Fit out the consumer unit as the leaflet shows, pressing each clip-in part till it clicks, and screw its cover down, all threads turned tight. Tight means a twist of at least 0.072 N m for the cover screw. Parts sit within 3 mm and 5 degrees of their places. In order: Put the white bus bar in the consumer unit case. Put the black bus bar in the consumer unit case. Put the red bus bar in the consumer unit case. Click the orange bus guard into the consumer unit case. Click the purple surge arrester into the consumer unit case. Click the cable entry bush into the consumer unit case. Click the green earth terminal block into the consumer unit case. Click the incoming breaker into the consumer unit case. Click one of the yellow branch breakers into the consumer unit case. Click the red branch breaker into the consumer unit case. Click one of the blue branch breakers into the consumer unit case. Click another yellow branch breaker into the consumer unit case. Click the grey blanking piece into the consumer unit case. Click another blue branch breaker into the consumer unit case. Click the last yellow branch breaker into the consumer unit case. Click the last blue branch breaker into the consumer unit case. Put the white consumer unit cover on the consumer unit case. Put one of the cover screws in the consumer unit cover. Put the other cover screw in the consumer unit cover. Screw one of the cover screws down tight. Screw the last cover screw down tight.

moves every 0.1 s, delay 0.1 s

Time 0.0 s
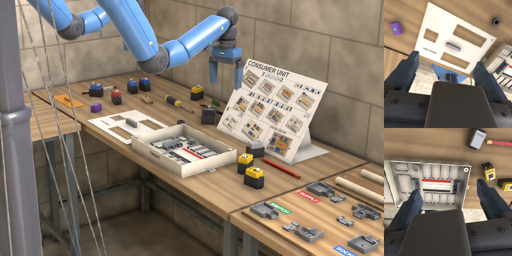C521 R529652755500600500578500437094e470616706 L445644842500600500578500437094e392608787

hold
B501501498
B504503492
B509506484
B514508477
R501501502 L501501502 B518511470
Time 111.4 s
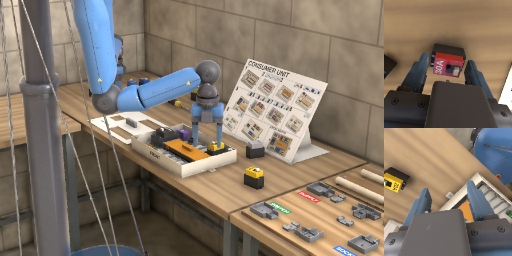C521 R513682691500600500400500508062e436646696 L416705895500600500537500407062e416645815

hold
R499500500500500500500
L499499500500500500460
R500500500 L500499500500500500460
L500500500500500500460
L500500500500500500460
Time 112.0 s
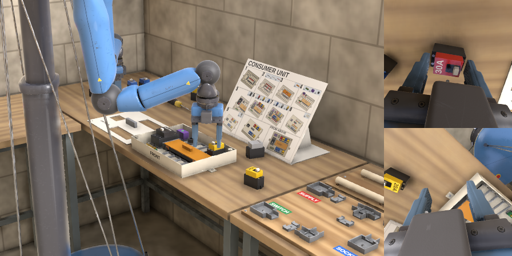C521 R512682691500600500400500508062e436646696 L416704895500600500536500407045e416645815

L500500500500499500460
L500500500500499500490
L500499500500500500490
L500498500500501500490
L500491500
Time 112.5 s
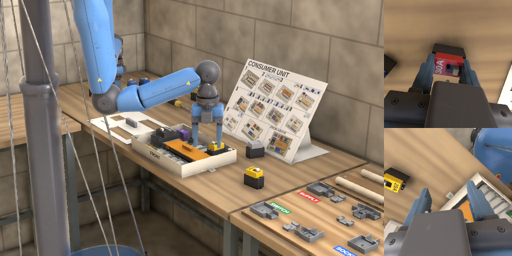C521 R513682691500600500400500508062e436646696 L416704895500600500537500407043e416645815

L500479500
L505466496
L516456488500501500500
L529461478500505500500
L541475468499511499500
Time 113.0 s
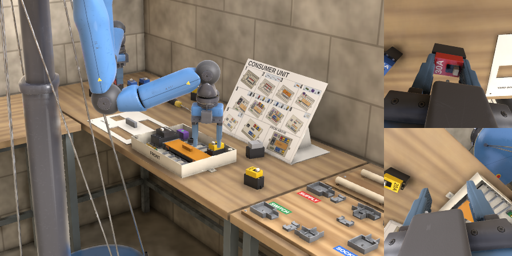C521 R512682691500600500400500508062e436646696 L423686890500600501533501406043e417646812

L548488462499514499500
L550496461500515500500
L551500461500516500500
L551501460499516499500
L551501460499516499500
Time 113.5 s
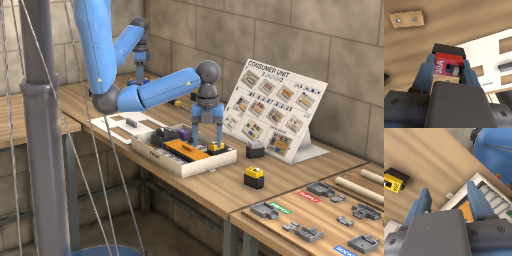C521 R513682691500600500400500508062e436646696 L450683869500600501505501400043e414646801

L550500461499516499500
L549500459499516499500
L547501456499516499500
L543501452499516499500
L538500448499515499500
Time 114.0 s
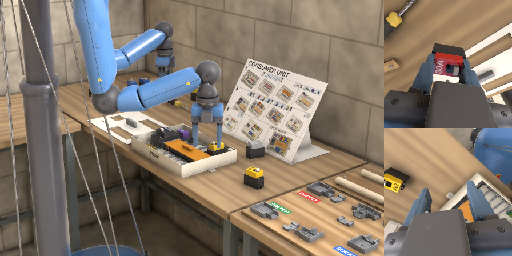C521 R513682691500600500400500508062e436646696 L476683846500600500475500403043e413646802

L533500445499515500500
L527500442499516500500
L523500440499516499500
L519501438499516499500
L516501437499516500500
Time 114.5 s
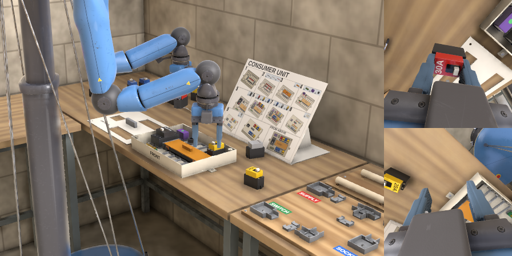C521 R513682691500600500400500508062e436646696 L491683814500600500448500415043e414646804

L516500437499516500500
L516500438499516500500
L516501438499516500500
L516505438499515500500
L516511439499513500500
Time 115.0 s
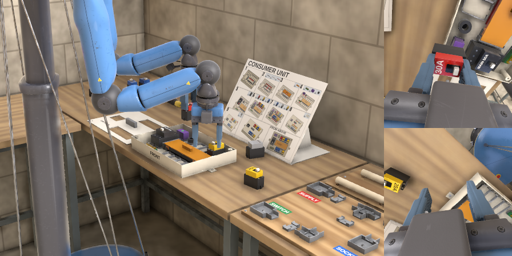C521 R513682691500600500400500508062e436646696 L500684780500600500425500433043e425645801

L513518448499509500500
L509525464499505500500
L505529479
L502527491
L500520498
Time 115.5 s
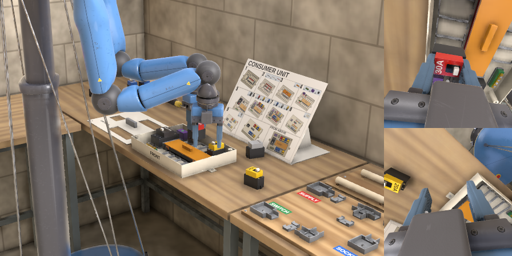C521 R513682691500600500400500508062e436646696 L504697762500600500420499440043e432644796

hold
hold
L500500500
hold
L500501500500500501500
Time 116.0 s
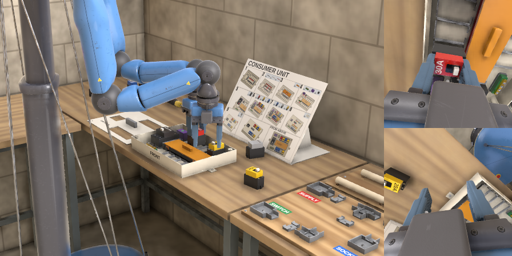C521 R513682691500600500400500508062e436646696 L504699763500600499420499440043e432644797

L501502501498500503500
L502503501497500503500
L501505500499500502500
L500506500
L499506500501500498500
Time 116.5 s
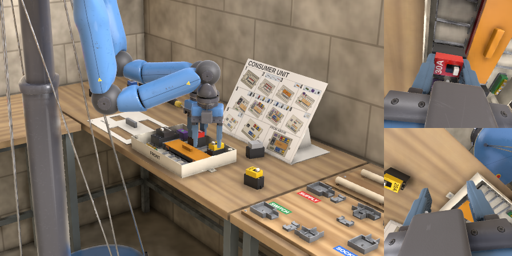C521 R513682691500600500400500508062e436646696 L505702763496600497420495441043e434644796

L499507499502500497500
L498509499502500497500
L498513499501500498500
L499515500
L499517500
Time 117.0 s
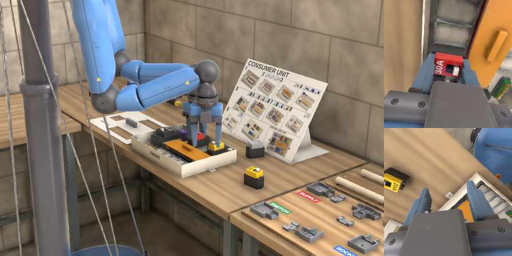C521 R512682691501600500400501508062e436645696 L504703763500600500420500440043e433644796

hold
L499514500
L499509500
L499504500
L499500500
L499497500
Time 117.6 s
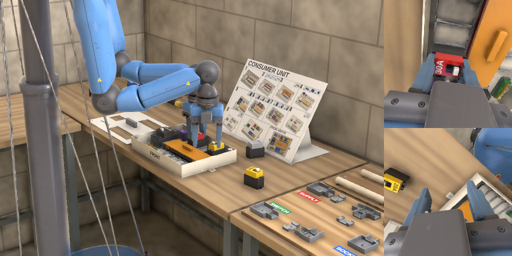C521 R513682691500600500400500508062e436646696 L504703763500600500420500440043e432644796

hold
hold
L499497500500500500519
hold
hold
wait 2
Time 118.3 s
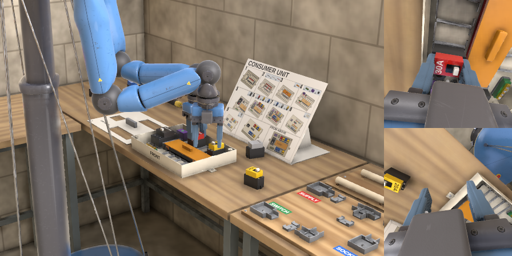C521 R513682691500600500400500508062e436646696 L504703763500600500420500440053e432644797

L500500500
L500499500
L499488503500499500500
L497478510500497500500
L490479530500493500500
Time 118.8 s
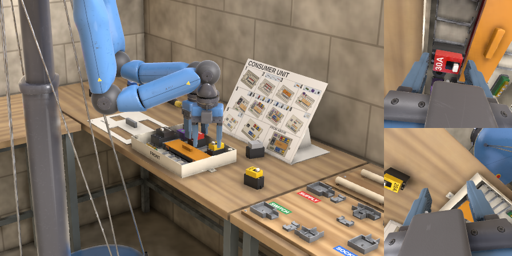C521 R513682691500600500400500508062e436646696 L504698764500600500420500439062e431644797

L483485549500488500500
L480492559500486500500
L479497562500485500500
L479500562501485500500
L480500561501485500500
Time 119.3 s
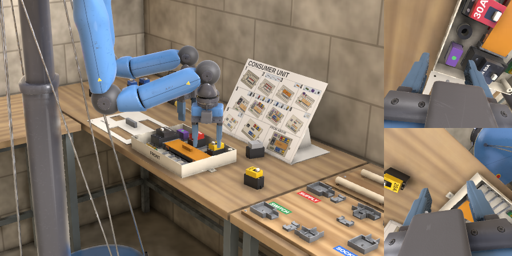C521 R512682691500600500400500508062e436646696 L494692792501600499437500422062e414646804

L480499561501485501500
L479499562501485501500
L479499562501485500500
L479499562501485500500
L479500562501485501500
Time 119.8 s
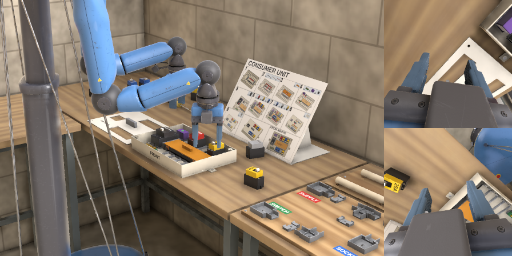C521 R513682691500600500400500508062e436646696 L483692826501600499461499408062e408646801

L480500562501485501500
L480499562501485500500
L480499563501485500500
L479499563501485501500
L479499563501485501500
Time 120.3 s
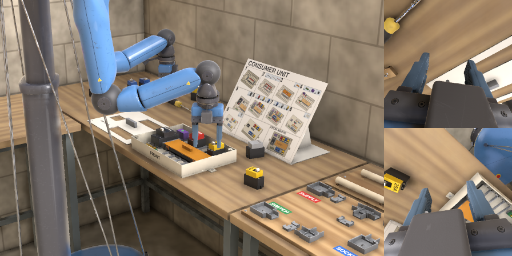C521 R513682691500600500400500508062e436646696 L472691860501600499489499401062e417646805

L479499562501485501500
L479499562501485501500
L480498562501485500500
L480498563501485500500
L480499563501485501500
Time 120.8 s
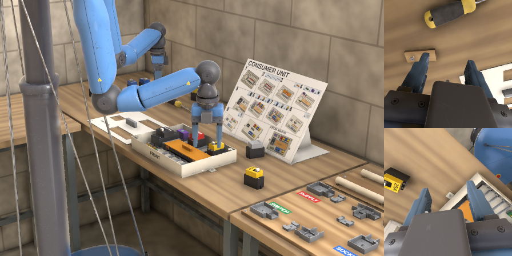C521 R513682691500600500400500508062e436646696 L460690894501600499518499402062e426643826

L479499563501485501500
L479498562501485500500
L480498562501485500500
L480498561501485500500
L481498557501486500500
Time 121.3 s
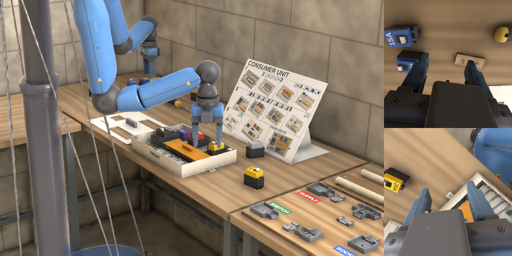C521 R513682691500600500400500508062e436646696 L449690928500600500545499411062e428630854

L485498545501489500500
L490498531501492501500
L495499515
L499499504
hold
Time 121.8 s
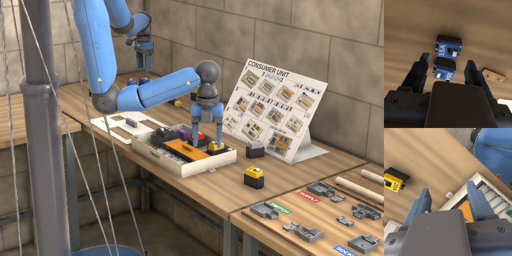C521 R512682691500600500400500508062e436646696 L443690945500600500558500418062e428619867

hold
R500500500
R500504500e500504500 L500504501e500504500
R500510500e500510500 L500510500e500510501
R500511500e500512500 L500511500e500512500
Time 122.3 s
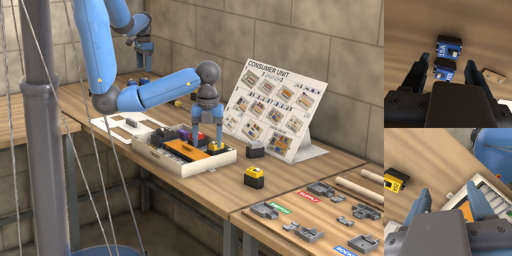C521 R513684691500600500400500508062e436648696 L443691945500600500558501418062e428621867

R500507500e500508500 L500506500e499508500
hold
hold
hold
hold
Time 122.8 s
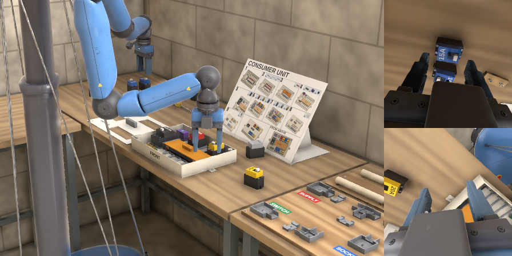C521 R513686691500600500400500508062e436650696 L443693945500600500558501418062e428623867

L500512499500499499500
L501524499
L500525499
L500521500
L500512500
